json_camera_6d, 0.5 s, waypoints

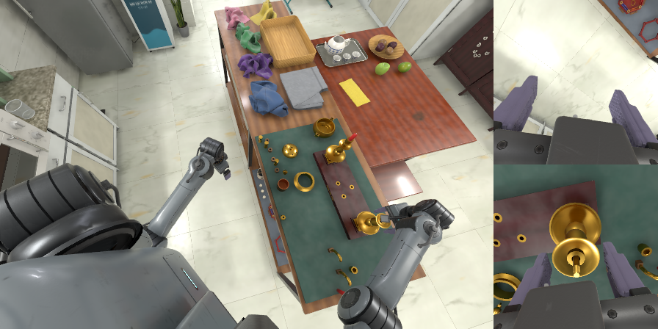R 541 221 744, 0 37 93, 25 90 -36, 68. L -123 22 864, 0 37 93, 70 67 -26, 94. Base. Camera 977, 0 -37 -93
{"right": {"position": [0.541, 0.221, 0.744], "rotation": [0.969, -0.228, 0.093, 0.247, 0.901, -0.357], "gripper": 0.068}, "left": {"position": [-0.123, 0.022, 0.864], "rotation": [0.716, -0.649, 0.255, 0.698, 0.667, -0.262], "gripper": 0.094}, "base": [0.000, 0.000, 0.000]}

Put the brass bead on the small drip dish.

{"right": {"position": [0.466, 0.229, 0.744], "rotation": [0.951, -0.287, 0.114, 0.309, 0.885, -0.349], "gripper": 0.068}, "left": {"position": [-0.123, 0.021, 0.864], "rotation": [0.716, -0.649, 0.255, 0.698, 0.667, -0.262], "gripper": 0.094}, "base": [0.000, 0.000, 0.000]}
